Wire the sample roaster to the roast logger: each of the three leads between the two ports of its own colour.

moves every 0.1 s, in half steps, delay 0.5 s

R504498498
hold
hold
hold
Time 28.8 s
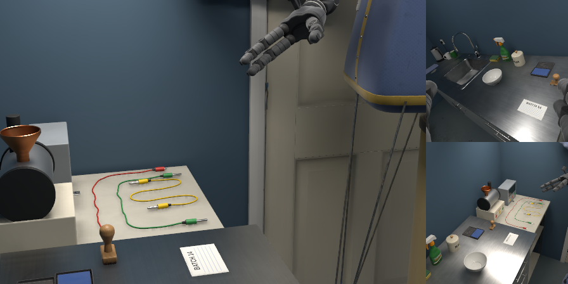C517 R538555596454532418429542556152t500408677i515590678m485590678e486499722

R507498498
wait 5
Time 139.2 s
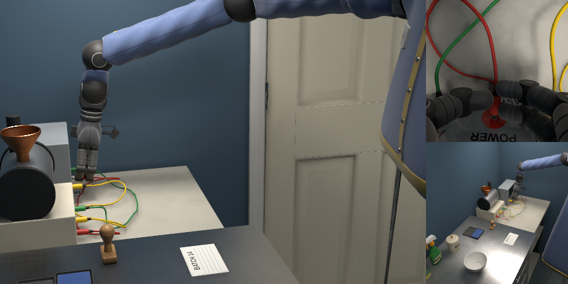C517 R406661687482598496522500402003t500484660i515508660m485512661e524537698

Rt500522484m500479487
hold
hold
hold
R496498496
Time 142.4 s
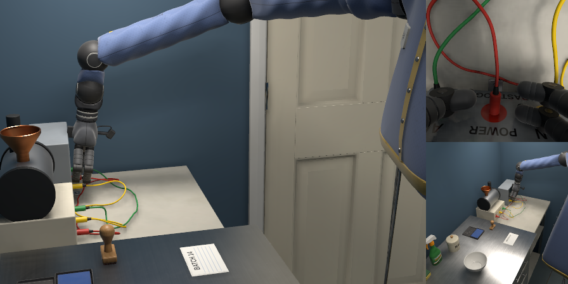C517 R404661686482598496522500403047t500464659i515533660m485535659e522538696

R599448489506496500500e575472551
R607450485507496501500e577472549
R609452482507494501500
R612458482508494500500
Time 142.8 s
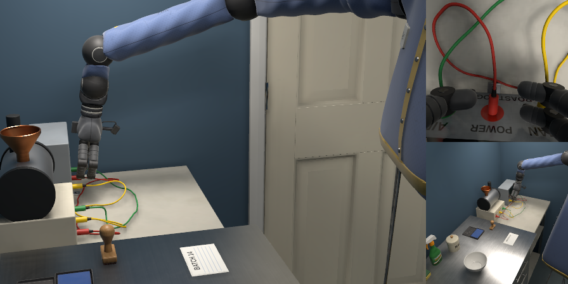C517 R409657686482598497522501403048t500465659i515533660m485538660e527535700

R611458481508494500500
R612460479508494497500
R612460479508494497500
R615460479508496500500e577486525
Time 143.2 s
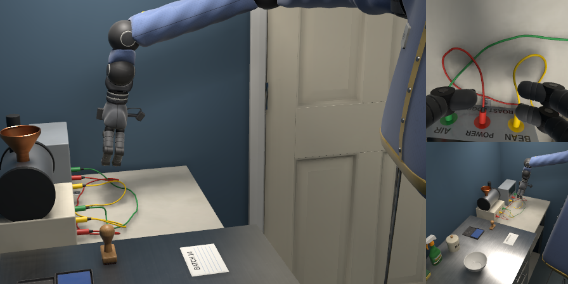C517 R428647685481598500524505403046t500465659i515533660m485534660e544529712

R612460479508496500500e575484524
R611458481508496500500
R608460481507496498500
R597464484505496497500
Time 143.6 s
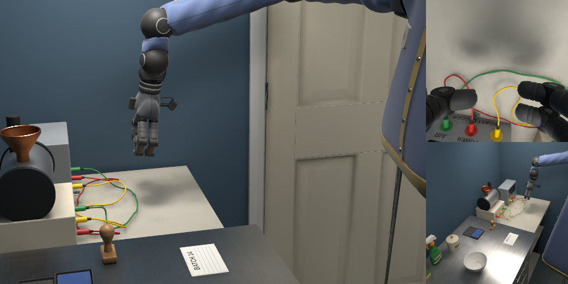C517 R448639682479598505527511404045t500465659i515533660m485533660e562526721

R581470487505496497500
R560476489
R541480491
R521488495
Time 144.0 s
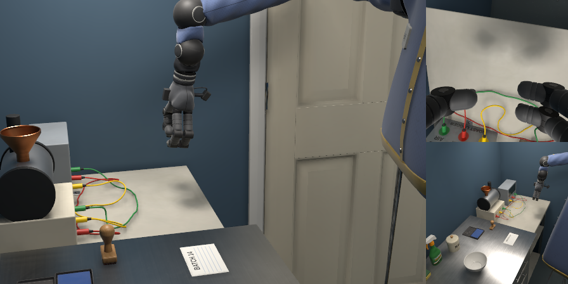C517 R475630678478597512531518407045t500465659i515533660m485533660e579523726

R508494497
R503498497501500499500
hold
hold
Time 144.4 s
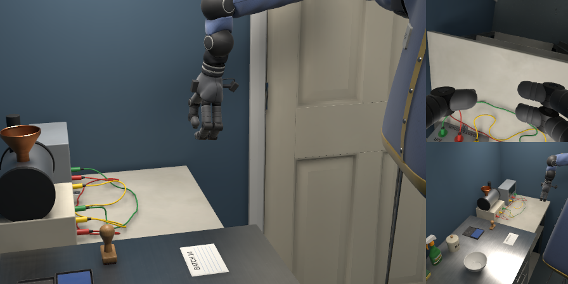C517 R492624676478596515533522408045t500465659i515533660m485533660e591523729

hold
hold
hold
hold
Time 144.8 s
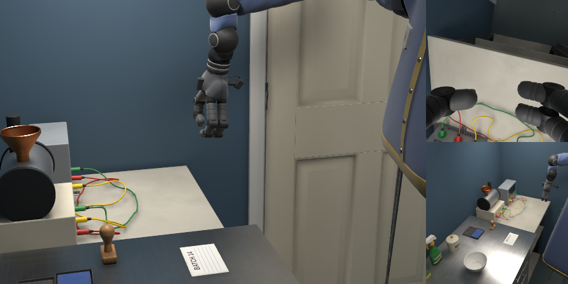C517 R494623675479597515533522408045t500465659i515533660m485533660e593523729

hold
hold
hold
hold
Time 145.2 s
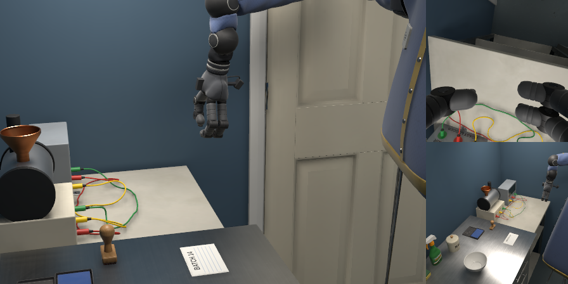C517 R495623675479597515533522408045t500465659i515533660m485533660e593523729

hold
hold
hold
hold
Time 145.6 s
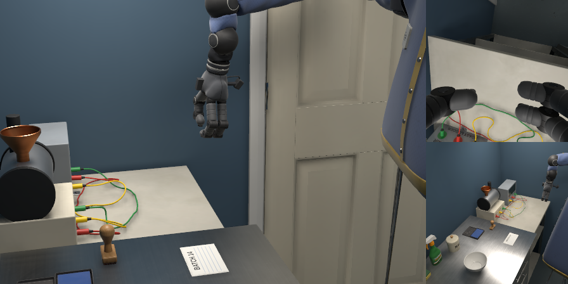C517 R494623675479597515533522408045t500465659i515533660m485533660e593523729

done
